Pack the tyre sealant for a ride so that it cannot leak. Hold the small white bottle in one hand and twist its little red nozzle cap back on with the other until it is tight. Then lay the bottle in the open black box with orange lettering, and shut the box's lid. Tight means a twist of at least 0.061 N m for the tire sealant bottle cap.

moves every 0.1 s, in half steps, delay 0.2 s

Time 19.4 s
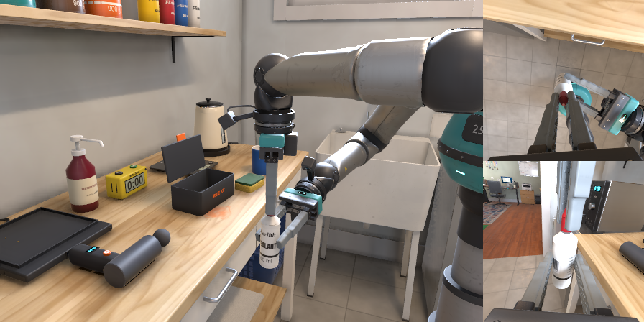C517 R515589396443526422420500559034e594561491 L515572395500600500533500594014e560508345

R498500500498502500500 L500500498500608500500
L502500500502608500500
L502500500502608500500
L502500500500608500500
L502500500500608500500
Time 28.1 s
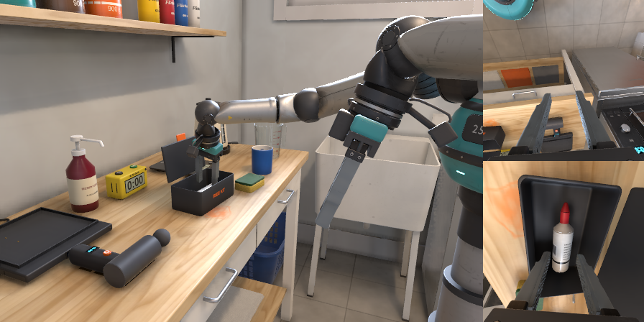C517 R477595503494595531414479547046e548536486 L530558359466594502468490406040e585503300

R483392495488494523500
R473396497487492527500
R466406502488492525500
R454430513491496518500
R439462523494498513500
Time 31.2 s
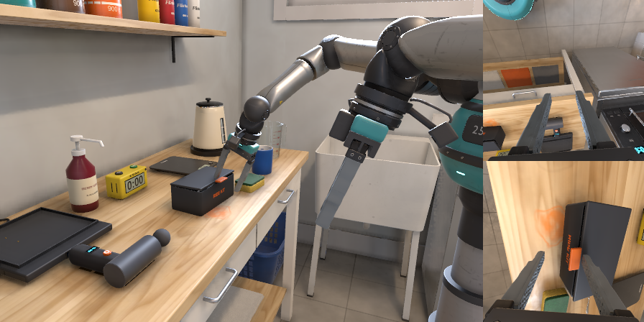C517 R491595490466592518419461544062e564504502 L530558359466594502468490406040e585503300

R502520498497500496500
R502522498
R502522500
R502526500
R502530500
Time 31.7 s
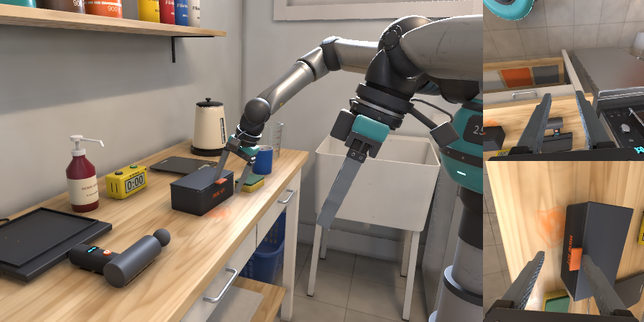C517 R491596490465592519420460544063e564505502 L530558359466594502468490406040e585503300

R496504503500500498500
R500502502497500496500
hold
hold
R502504500
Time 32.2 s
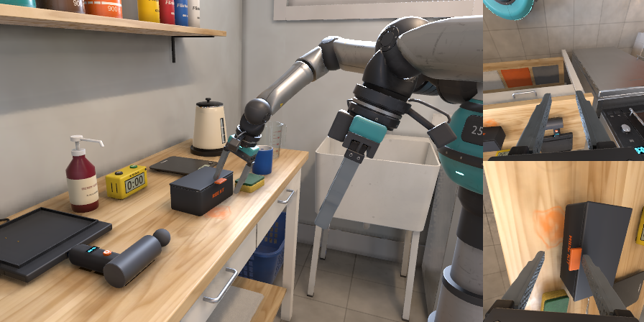C517 R491596490464591519420460544063e564505502 L530558359466594502468490406040e585503300

hold
R502502500499500496500
R504488499499500494500
R506464499497500496503
R513434494
R526416487
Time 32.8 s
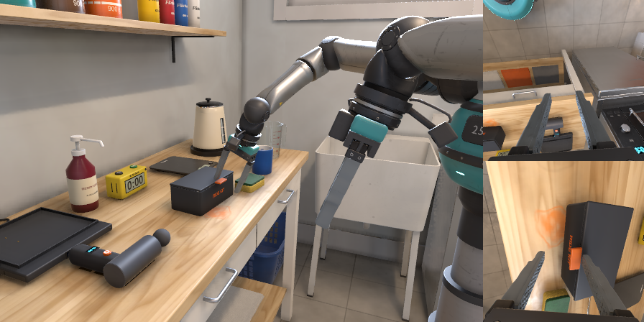C517 R492594490467593518419462544062e564502502 L530558359466594502468490406040e585503300

R530422486
R526442489
R515470493500500498500
R506490497
hold
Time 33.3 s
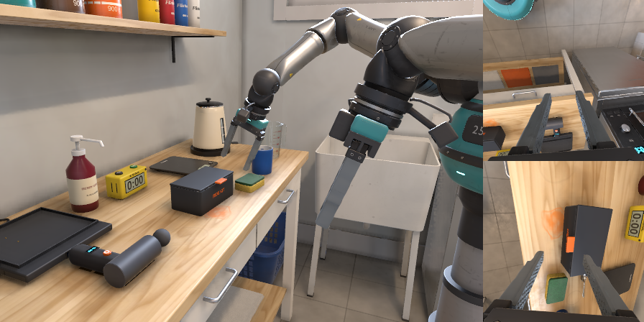C517 R498575487466592518419462545066e570485500 L530558359466594502468490406040e585503300

hold
hold
hold
hold
hold
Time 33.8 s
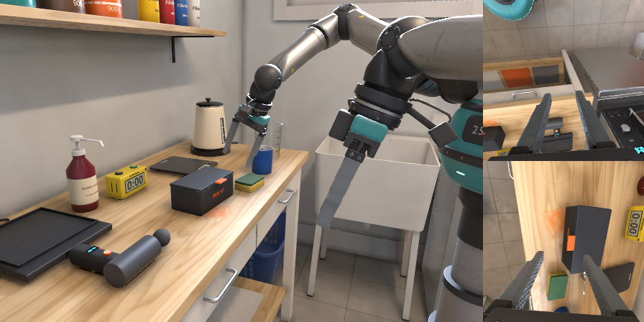C517 R498575487467593517419462545066e571485500 L530558359466594502468490406040e585503300

hold
hold
hold
hold
hold
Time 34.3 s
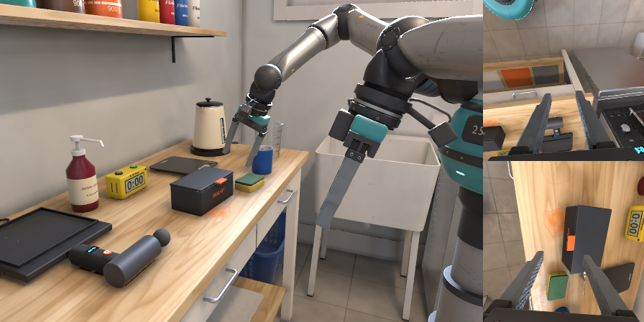C517 R498575487467593518419462545066e571485500 L530558359466594502468490406040e585503300

done
